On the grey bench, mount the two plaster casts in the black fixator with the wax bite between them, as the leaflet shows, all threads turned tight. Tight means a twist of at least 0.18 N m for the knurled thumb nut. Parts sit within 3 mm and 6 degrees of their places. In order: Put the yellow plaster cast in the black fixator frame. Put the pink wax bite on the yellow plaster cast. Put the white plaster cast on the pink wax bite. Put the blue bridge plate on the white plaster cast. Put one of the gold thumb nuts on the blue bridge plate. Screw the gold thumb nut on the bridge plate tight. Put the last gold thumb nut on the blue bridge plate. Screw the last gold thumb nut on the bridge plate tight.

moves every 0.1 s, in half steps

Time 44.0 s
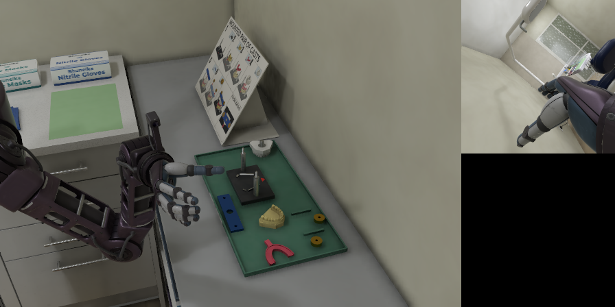C535 R488620402593488465464491407081t513490603i518589604m503590605r489590602l476588586e437693451

R498498502
E509500
E533499
E566498
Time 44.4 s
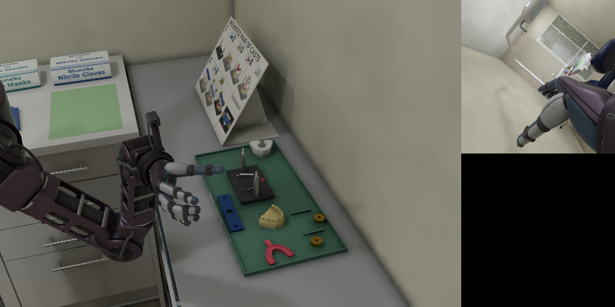C535 R488620402593488465464491407081t513490603i518589604m503590605r489590602l476588586e437692451

E601497
E627497
E640497
E639497
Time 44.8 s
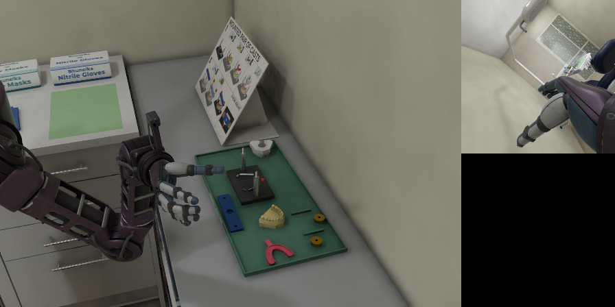C535 R488620402593488465464490407081t513490603i518589604m503590605r489590602l476588586e437692451

E623497
E594498
E556499
hold
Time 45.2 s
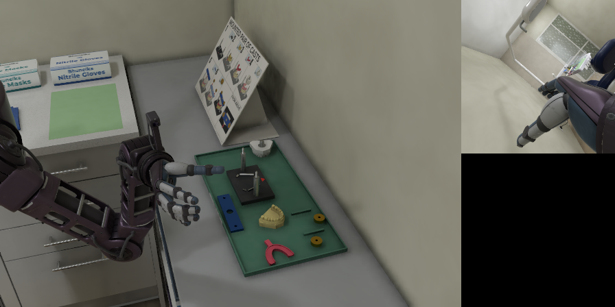C535 R488620402593488465464491407081t513490603i518589604m503590605r489590602l476588586e437692451

hold
hold
hold
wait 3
B500499505
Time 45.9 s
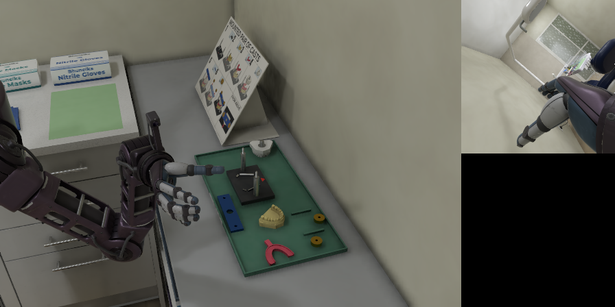C535 R488620402593488465464490407081t513490603i518589604m503590605r489590602l476588586e437692451

B499498512
B499496522
B498494530
B498493538
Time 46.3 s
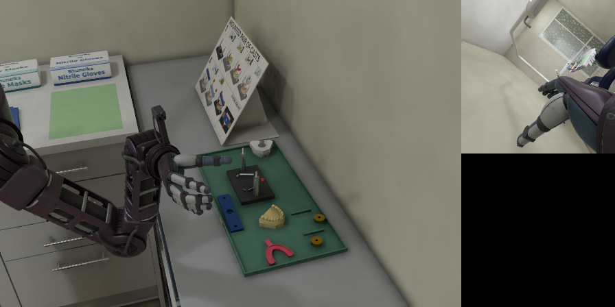C535 R491620408595488470469490405081t513490603i518589604m503590605r489590602l476588586e438692454

R498500501 B497492546
B497490553
B496489559
B496488565
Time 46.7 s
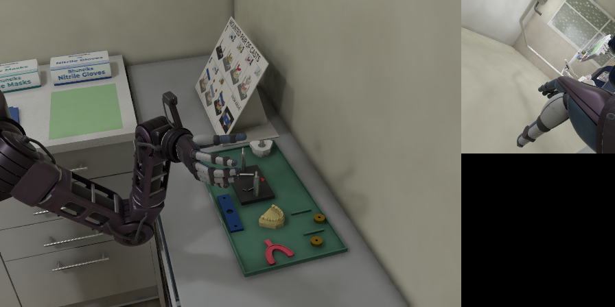C535 R501620428598488487486491401081t513490603i518589604m503590605r489590602l476588586e440693463

B496487571
B497486576
B496485581
B496484584
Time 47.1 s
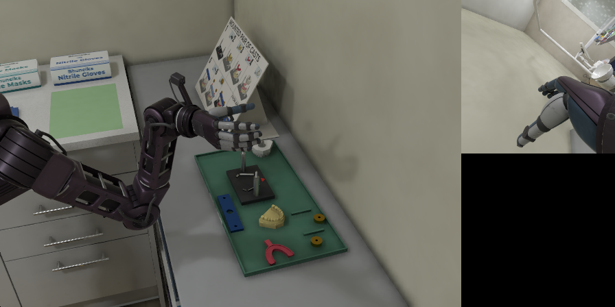C535 R508620456599488509508490401081t513490603i518589604m503590605r489590602l476588586e440693476

B495484585
B496483587
B496484586
B496484587
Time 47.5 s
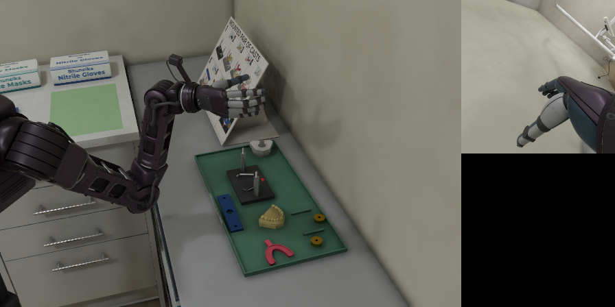C535 R508620484595488530529491405081t513490603i518589604m503590605r489590602l476588586e438693490

B495484585
B495484583
B496485580
B496486576
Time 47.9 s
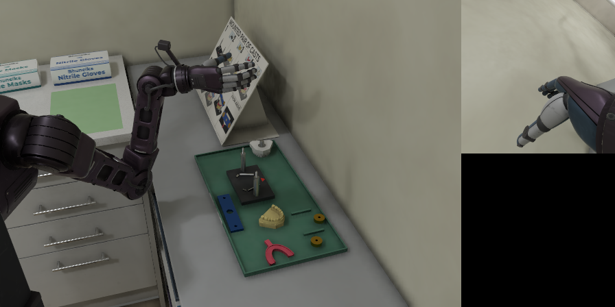C535 R501620517583488554554491416081t513490603i518589604m503590605r489590602l476588586e432693503

B496487570
B496488564
B497489559
B497490552
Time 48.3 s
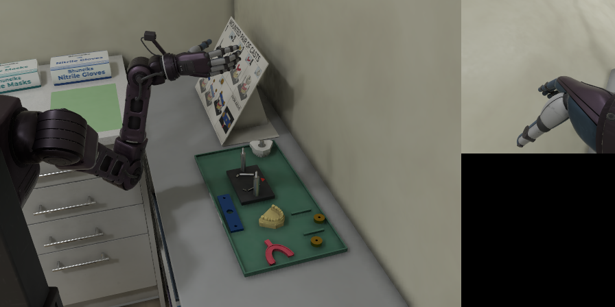C535 R490620538572488568568491427081t513490603i518589604m503590605r489590602l476588586e425693512

B498492545
B498493537
B498495528
B499496520
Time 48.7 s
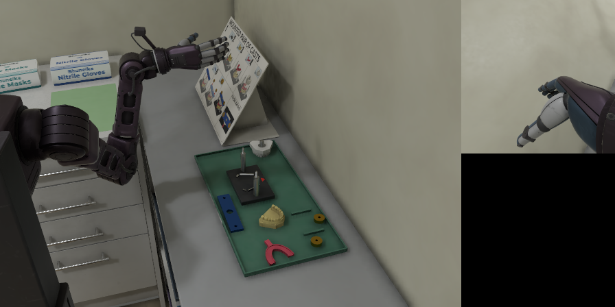C535 R483620549565488575575490434081t513490603i518589604m503590605r489590602l476588586e420693517

B500498511
hold
hold
hold
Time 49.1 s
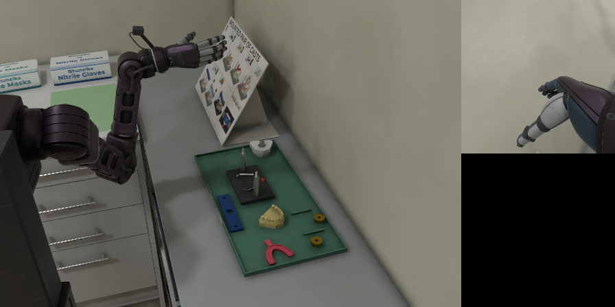C535 R482620550564488576576490435081t513490603i518589604m503590605r489590602l476588586e419693518

E499500
E489500
E468501
E440503
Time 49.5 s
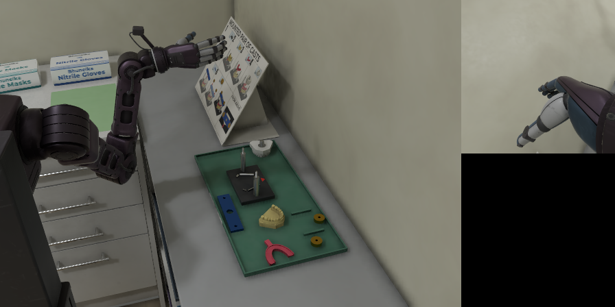C535 R482620550564488576576490435081t513490603i518589604m503590605r489590602l476588586e419693518

E409505
E381507
E358509
E341510
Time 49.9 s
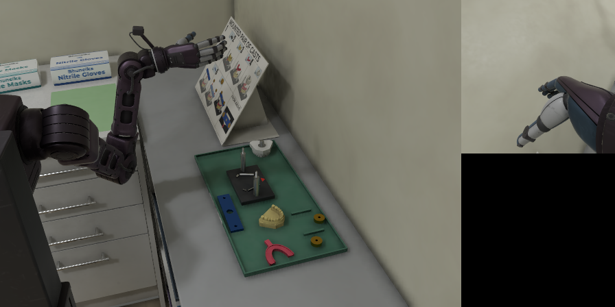C535 R482620550564488576576490435081t513490603i518589604m503590605r489590602l476588586e419693518

E330510
E327510
E332510
E344509
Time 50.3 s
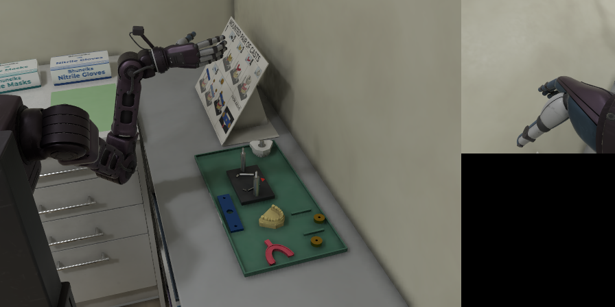C535 R482620550564488576576490435081t513490603i518589604m503590605r489590602l476588586e419693518

E363508
E387506
E418505
E450503
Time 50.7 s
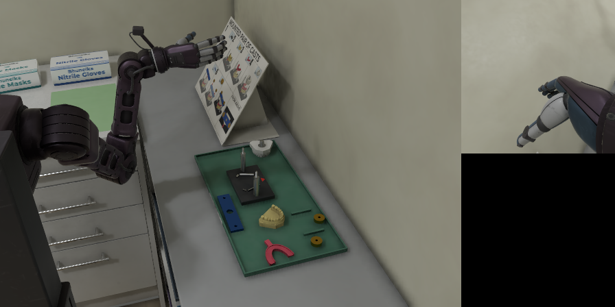C535 R482620550564488576576491435081t513490603i518589604m503590605r489590602l476588586e419693518

hold
hold
hold
hold
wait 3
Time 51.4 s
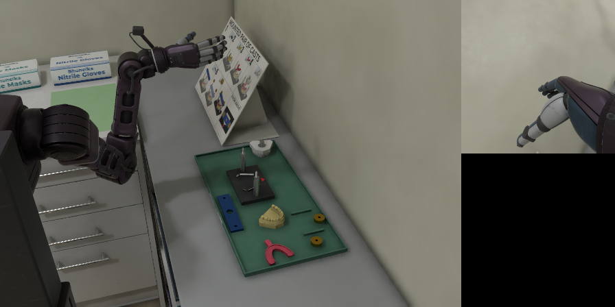C535 R482620550564488576576491435081t513490603i518589604m503590605r489590602l476588586e419693518

R504498495498504499500
R524496485491512500500e506490511
R553492464479526502500e511476525
R582494443468540508500e519460537
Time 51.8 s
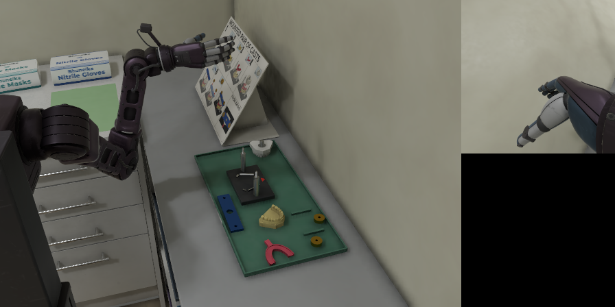C535 R490619546572495569568485428081t513490603i518589604m503590605r489590602l476588586e420690520

R606504418455552517500e526448544
R622520397443556529500e530434551
R628542375434558545500e534420552
R621572366429552562500e536408551
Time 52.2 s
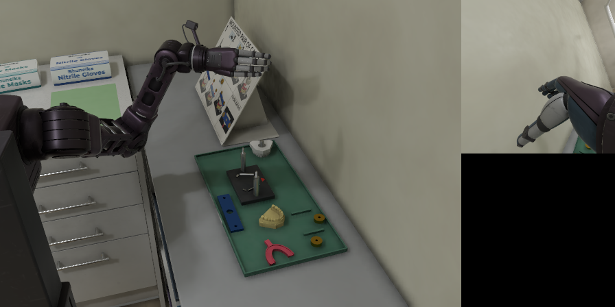C535 R515626524588534533544466417081t513490603i518589604m503590605r489590602l476588586e426678529

R604604365425540580500e539402546
R580632378427522595500e539398539
R550648402435504602500e539396530
R524656432443486604500e536398523
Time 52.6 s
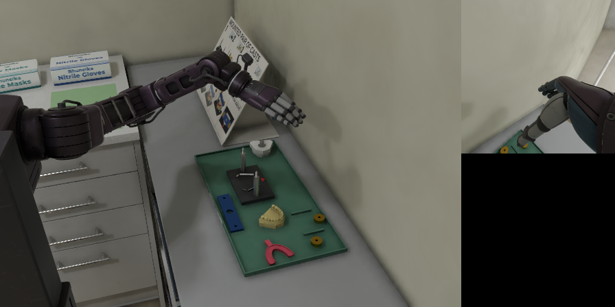C535 R529654501550586494559460430081t513490603i518589604m503590605r489590602l476588586e434659537

R499650462454470600500e534410513
R485634489465460589500e531424505
R477610507476460573500e526434501
R477582516486464555500e521448498
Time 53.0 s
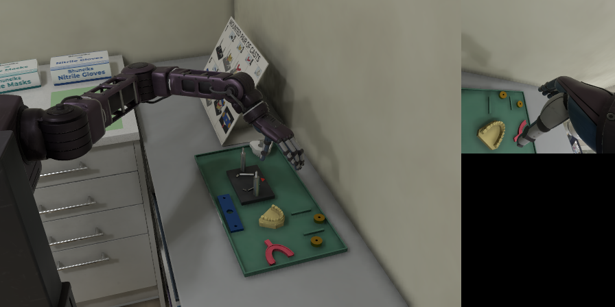C535 R525680499501598478589490456081t513490603i518589604m503590605r489590602l476588586e439644539

R480552515493472536500e514466498
R488524508498484519500e510482498
R495508502e507490499
hold
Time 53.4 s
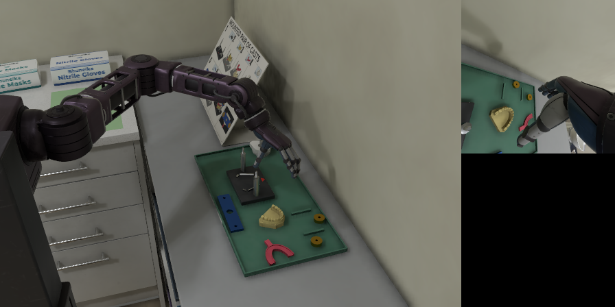C535 R523685500491597476594500465081t513490603i518589604m503590605r489590602l476588586e441639539

R498498499
hold
hold
Ri499500500m500496500r500499500
Ri498500500m500476497r500485501l500495502
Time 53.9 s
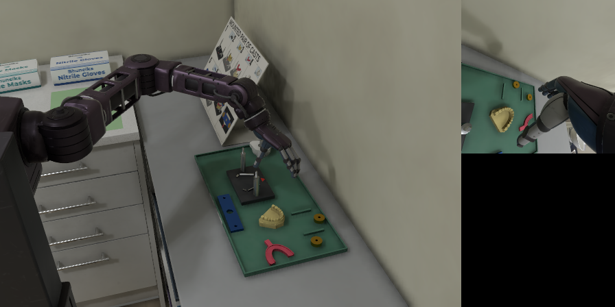C535 R523685500491597476594500465081t513490603i518589604m503589605r489590602l476588586e441639539

Ri496500500m501455480r500459492l502472506
Ri496500500m501454466r502447467l506450491
Rm501471462r502461457l506451467
Rr502483465l502472461
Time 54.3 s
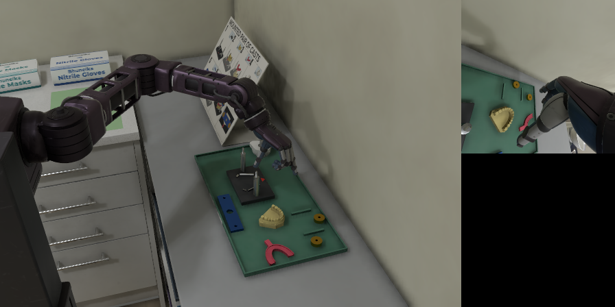C535 R523685500491597476594500465062t513490603i514588604m504539574r491536575l481539579e441639539

Rl501494472
Rm501499496r500499494
R498502499t500504501i500496501r500500495l501500496
R498520495500502500500t500510501i500495501m500500499
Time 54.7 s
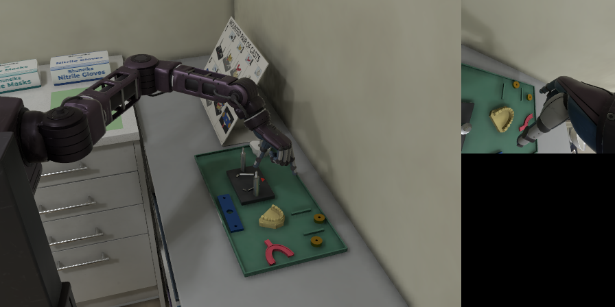C535 R523685500491597476594500465059t513490603i513587605m505536563r491533557l482533551e441639539

R498546490t500508501i500495501
R499572488500504500500t500506500i500498499
R499584487500506500500i500501499
R498580486500506500500i500502498
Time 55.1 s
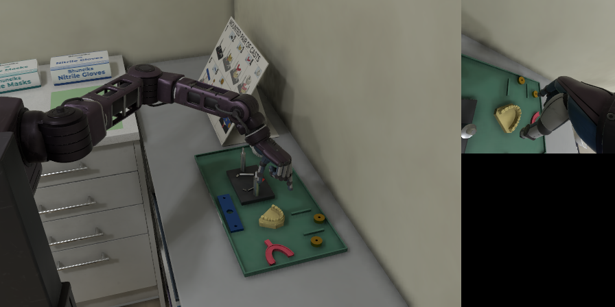C535 R523698498490597476593500463045t513499604i513578607m505536562r492533555l482532550e442646538

R498568486500504500500
R498550490500504500500
R497536492i500501499
R497520497
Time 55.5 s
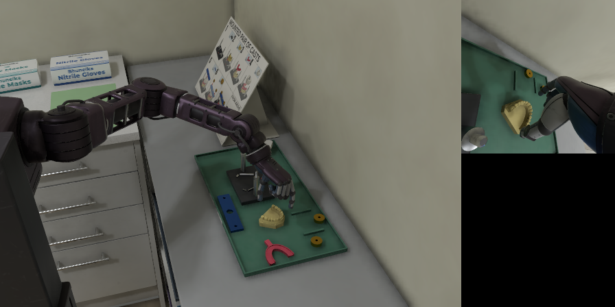C535 R523709496489596476592501460047t513499604i513580605m505537562r492533555l482532550e443653536

R498506499501500498500
R498498499
hold
hold
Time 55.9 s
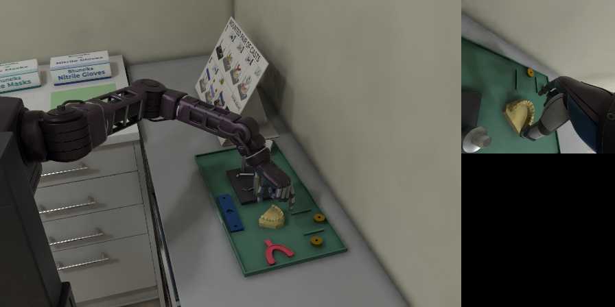C535 R523710496490597476592500460046t513499604i513580605m505537562r492533555l482532550e443654536

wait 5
R496498498
hold
hold
hold
R495522496e502510496
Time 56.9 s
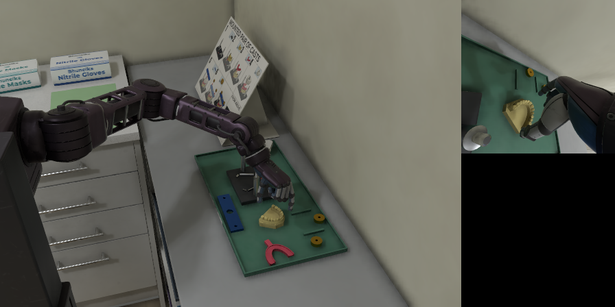C535 R522710496490597476592500460046t513499604i513580605m505537562r492533555l482532550e442654536

R491544490e503520493
R491550490e504524491
R496538494
R498526499
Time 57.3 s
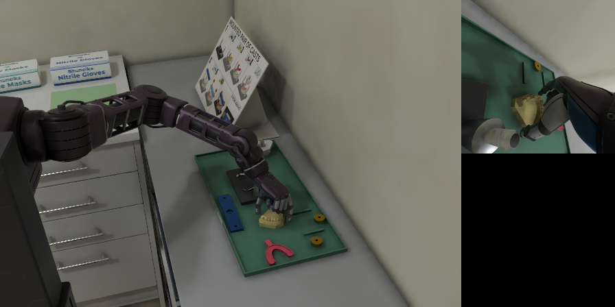C535 R521718495489597476592500460046t513499604i513580605m505537562r492533555l482532550e443658535

R498518499
hold
hold
hold
Rt500506500i500493500
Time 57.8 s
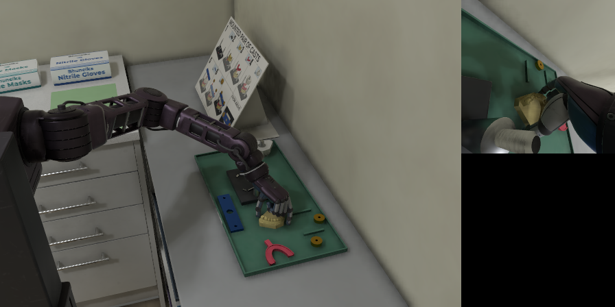C535 R521720495490597476592500460046t513499604i513580605m505537562r492533555l482532550e443659534

hold
Rt500506500i500493500
Rt500505500i500494500
Rt500505500i500498500
Rt500501500i500497500
Rt500505500i500493500m500500499l500501499
Rt500509500i500489500m500500497r500500497l501500498
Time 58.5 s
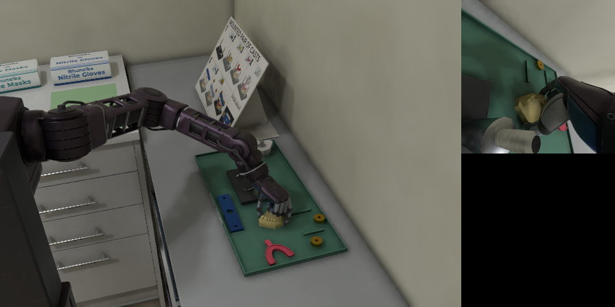C535 R521720495490597476592500460036t513506604i513572605m505537562r492533555l482533549e443659534

hold
Rt500510500i500489500m500500497l501500498
Rm500500497r500500498l500500498
Rr500500498l500500498
Rm500500497r500500498l500500498
R498496499
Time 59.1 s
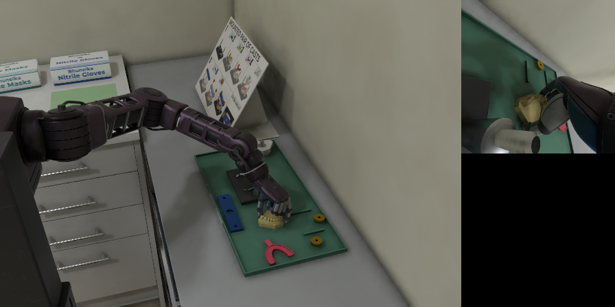C535 R522720495490597476592500460036t513506604i512571605m505537557r492533551l482533546e443659534

R498484499t501511500m500500497r500500498l500501498
R498468499
R498442499
R497422503500496500500t500510499m500501498r500501498l500501499
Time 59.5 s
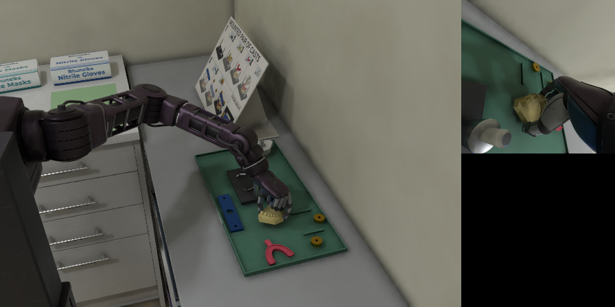C535 R522715495490597476592500460035t513506605i512571605m505537554r492533549l482534544e442656535

R490412517500486500500
R483414534500474500500
R477428547500466500500e463442523
R475448552500462500500
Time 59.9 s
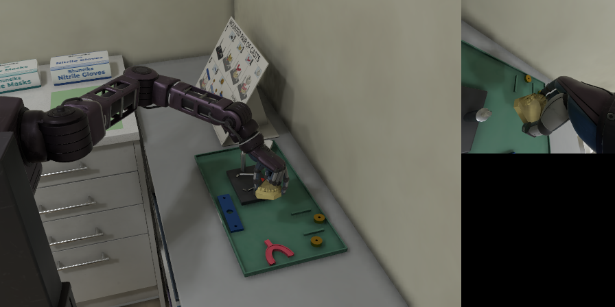C535 R519699501493597475597500474036t513506604i512571605m505538553r492534548l482534543e437645540

R476464555498460499500t499510500r500501499l500501499
R476474553500460500500
R475478552500460500500
R475478552500460500500
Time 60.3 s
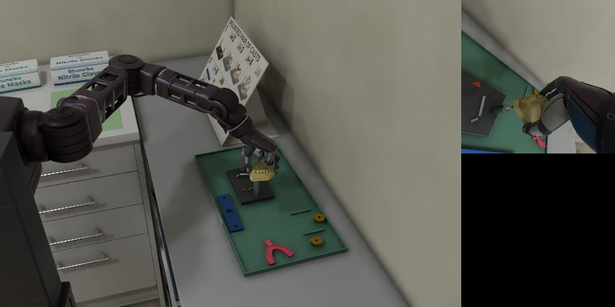C535 R515693511500597474600500501036t512506604i512571605m505538553r492535547l482535542e429640542

R474478554500460500500r499501500
R475482552500460500500
R475488552500460500500
R475496552502460501500
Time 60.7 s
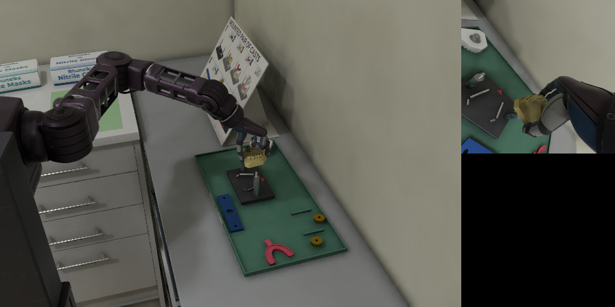C535 R510690522508596475596500528036t512506604i512571605m505538553r491536547l482535542e422639544

R476520549502462501500
R479546541500466500500e485532500
R486568527500478500500
R493572510
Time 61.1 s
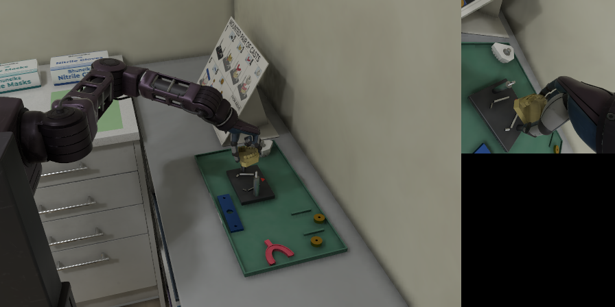C535 R507698531513596477587500549036t512506604i512571605m505538553r491536547l482535542e418644544

R496560498
R497542497
R497520497
R498506499
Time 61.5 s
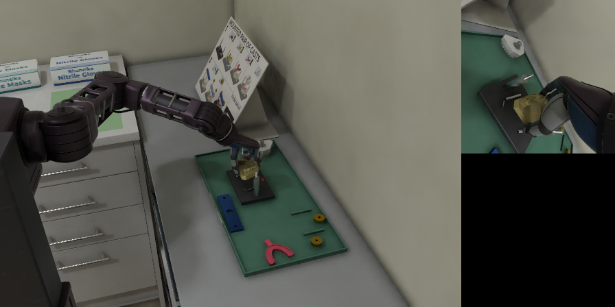C535 R506707531513597477587500549036t512506604i512571605m505538553r491536547l482535542e418651543

hold
hold
R499498497
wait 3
R500508500502502501500
R502518501504504502500
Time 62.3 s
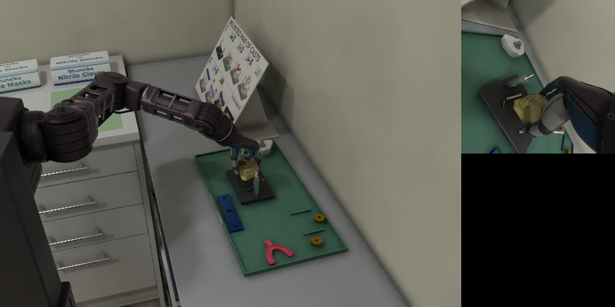C535 R507708531513597477587500549036t512506604i512571605m505538553r491536547l482535542e419652543

R502526501504504502500
R500526500
R498516499
Rt501511500
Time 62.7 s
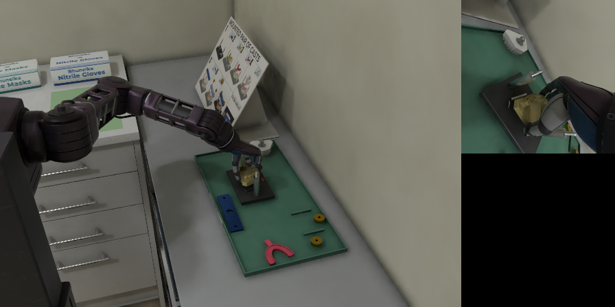C535 R507713531511597479588500548036t512506604i512571605m505538553r491536547l482535542e419655542

hold
hold
hold
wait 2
R498504499
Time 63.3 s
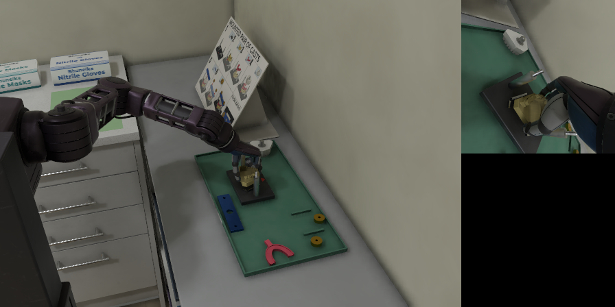C535 R507713531511597479588500548036t512506605i512571605m505538553r491536547l482535542e419655542

R498508499
R498508499
R498504499501500498500
R498504499
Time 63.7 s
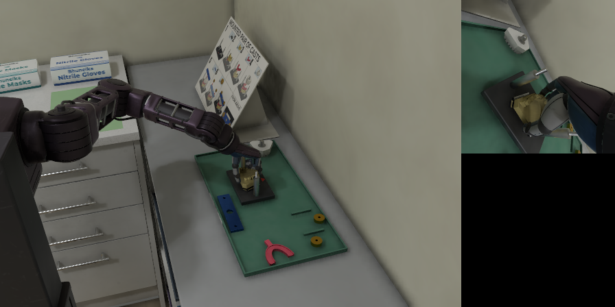C535 R507714531512597479588500548036t512506605i512571605m505538553r491536547l482535542e419656541

R498506499
R498508499
R499506497
R498504499
